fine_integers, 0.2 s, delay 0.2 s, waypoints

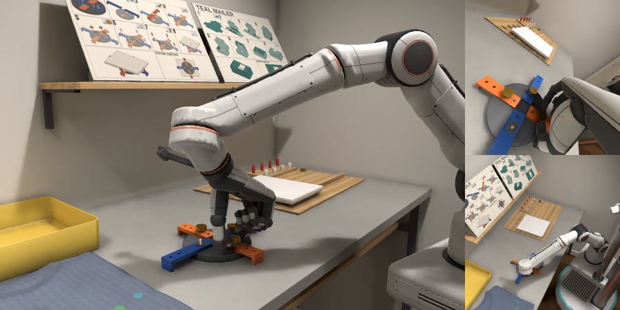R 367 462 24, 0 0 -100, 22 -97 0, 16, tips 21 40 155, 28 91 157, 9 63 99, -14 58 88, -31 58 79. Base. Camera -263 913 358, 81 -56 -18, -57 -82 0
36726,46172,2432,31214,3528,-45,1611,2102,3975,15510,2848,9083,15719,936,6349,9870,-1365,5798,8799,-3051,5799,7907,0,0,0

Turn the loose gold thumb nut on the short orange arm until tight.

36713,46145,2514,31215,3524,-51,119,1022,5034,15379,3924,7974,15593,933,6348,9881,-1376,5794,8815,-3083,5805,7819,-19,37,1
